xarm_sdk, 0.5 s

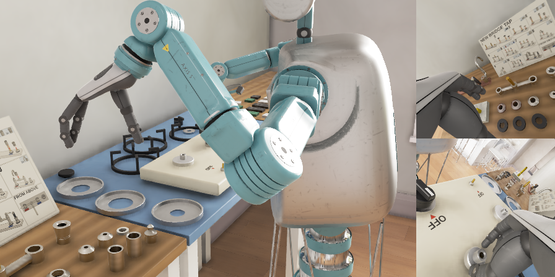R 402 -300 75, -1 0 -100, 15 99 0, 20, tips 15 23 124, 15 72 126, 6 43 74. L 389 488 341, 0 0 -100, -97 -25 0, 96, tips 15 12 123, 21 -106 124, 4 -106 125. Base. Camera -2 1256 628, 24 -91 -33, -97 -25 -2
right.set_servo_cartesian([402.0, -300.1, 74.9, 179.9, -0.5, 171.4])
right.set_gripper_position(173)
right.move_thumb(14.7, 22.9, 124.3)
right.move_index(15.0, 71.9, 125.5)
right.move_middle(6.0, 43.1, 73.9)
left.set_servo_cartesian([389.1, 488.0, 341.4, -180.0, -0.1, -75.6])
left.set_gripper_position(850)
left.move_thumb(15.1, 12.0, 123.1)
left.move_index(21.2, -105.7, 124.2)
left.move_middle(4.1, -106.2, 125.3)
base.move(0.0, 0.0, 0.0)

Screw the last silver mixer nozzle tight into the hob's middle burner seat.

right.set_servo_cartesian([401.3, -300.9, 76.0, 179.9, -0.4, 170.9])
right.set_gripper_position(98)
right.move_thumb(14.8, 27.1, 124.3)
right.move_index(15.4, 63.3, 125.8)
right.move_middle(5.8, 43.5, 73.7)
left.set_servo_cartesian([388.9, 487.8, 341.7, -180.0, -0.1, -75.6])
base.move(0.0, 0.1, 0.0)
